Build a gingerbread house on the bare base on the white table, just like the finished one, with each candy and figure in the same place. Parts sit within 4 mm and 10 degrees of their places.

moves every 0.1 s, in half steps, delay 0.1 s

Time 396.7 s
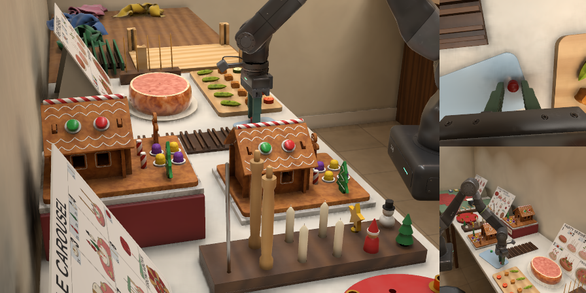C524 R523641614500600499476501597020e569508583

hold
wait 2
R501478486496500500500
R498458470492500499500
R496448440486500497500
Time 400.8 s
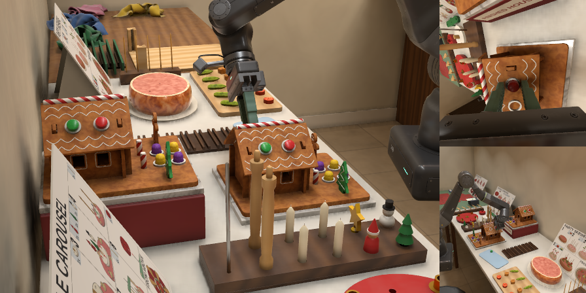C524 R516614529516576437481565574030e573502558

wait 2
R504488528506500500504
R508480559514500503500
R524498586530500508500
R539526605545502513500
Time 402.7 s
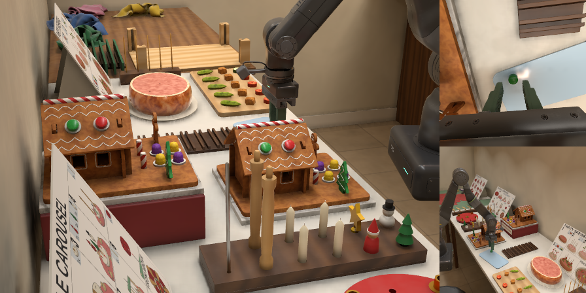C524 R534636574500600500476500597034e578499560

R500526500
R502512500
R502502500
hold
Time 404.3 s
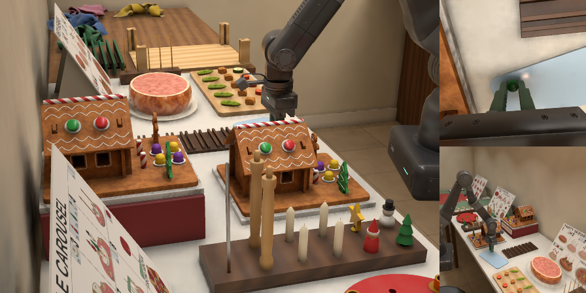C524 R534638573501600498476502597019e580498560

R489422429463500489500
R484418411453500487500
R483422401447500486500
R483430395447498484500
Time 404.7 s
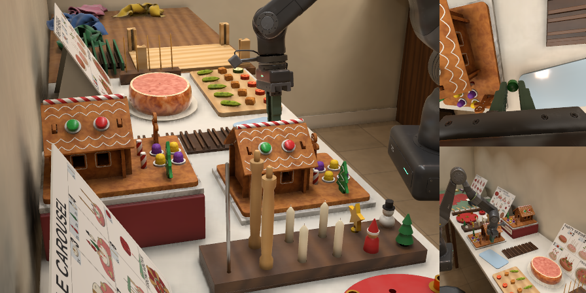C524 R531623560506596474477527594019e586495561

R487442397449498484500
R494466415461500489500
R498490440474500494500
R500500468486500497500
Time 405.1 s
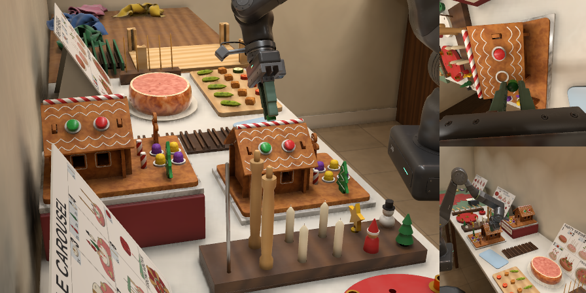C524 R527611537515579441481561577019e582497560

R503500490
hold
hold
R502504496
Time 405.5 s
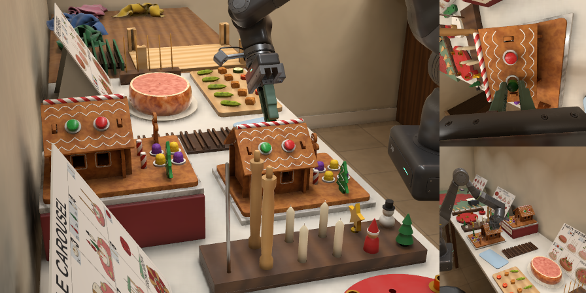C524 R527611534516577438481564575019e582497560

R505510490
R507512488
R505508492
R502504496
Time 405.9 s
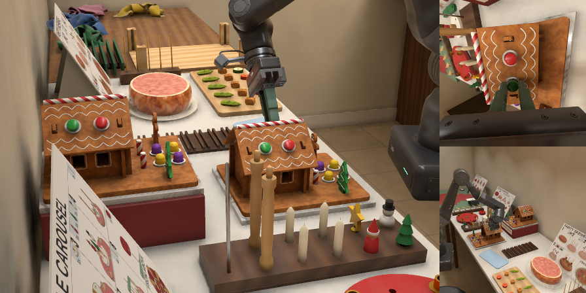C524 R528613532516577438481564575019e580498559

hold
hold
R502498500500500500511
hold
hold
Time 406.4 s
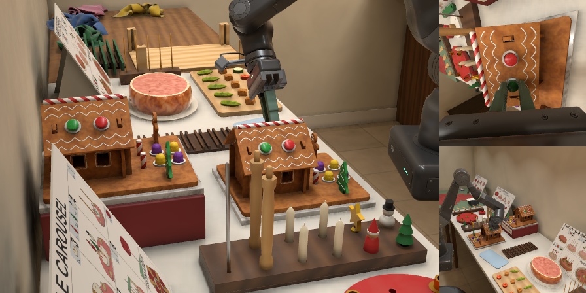C524 R528614532516577438481564575020e580498559

hold
hold
hold
R499480516500500500540
R494456532500500500540
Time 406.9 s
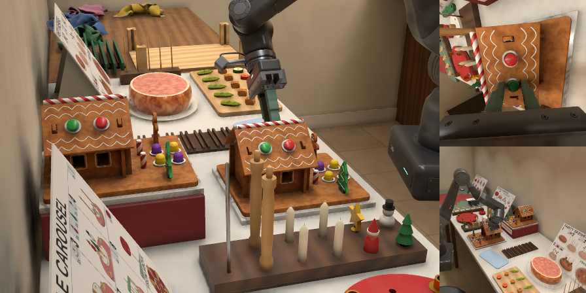C524 R528612533516577438481564575051e581497560

R491428540500500500540
R491408540500500500540
R494398536
R494398532
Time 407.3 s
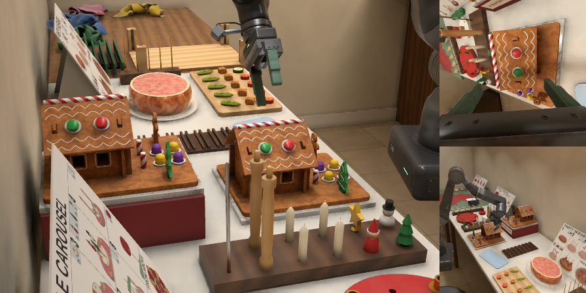C524 R526596541516577438481564575110e588494563

R494414524
R497436516
R499464508
hold
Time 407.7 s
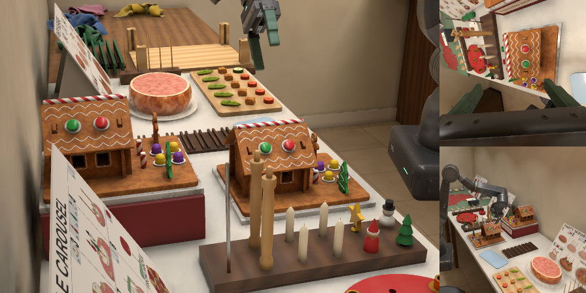C524 R525579546516577438481564575110e596490564

hold
hold
hold
hold
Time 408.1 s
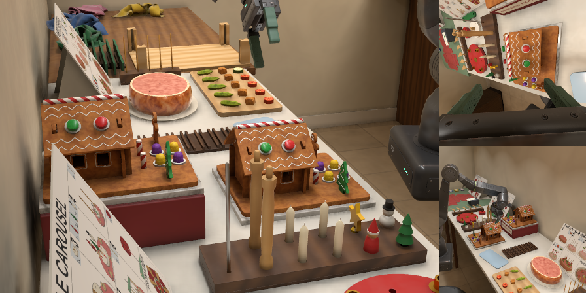C524 R525579546516577438481564575110e597490564

hold
hold
hold
hold
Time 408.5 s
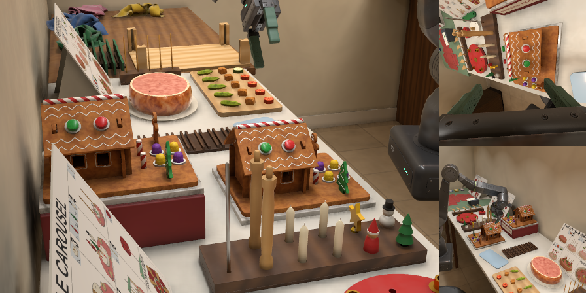C524 R525579546516577438481564575110e596490564

hold
hold
hold
hold
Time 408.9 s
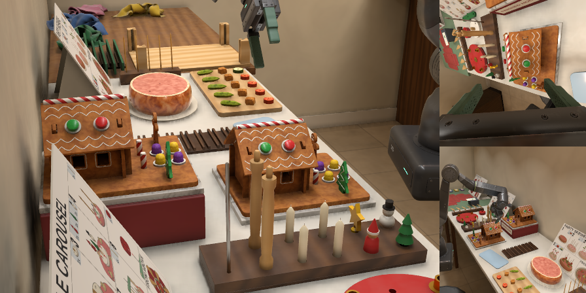C524 R525579546516577438481564575110e596490564

done
